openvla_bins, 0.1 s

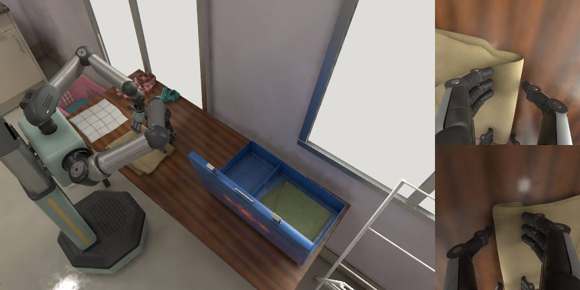R -277 1 1775, -5 66 75, -63 57 -54, 49, tips 0 -34 145, 23 33 147, 0 33 146, -23 32 146. L -419 -93 1843, -4 66 75, 62 -57 54, 49, tips 0 35 145, 23 -32 146, 0 -32 146, -23 -32 147. Base. Camera 1452, 0 -60 -80

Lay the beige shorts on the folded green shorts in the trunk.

128 128 129 128 128 128 101 128 128 128 128 128 128 128 128 128 128 128 128 128 129 129 128 128 128 101 128 128 128 128 128 128 128 128 128 128 128 128 128 128 128
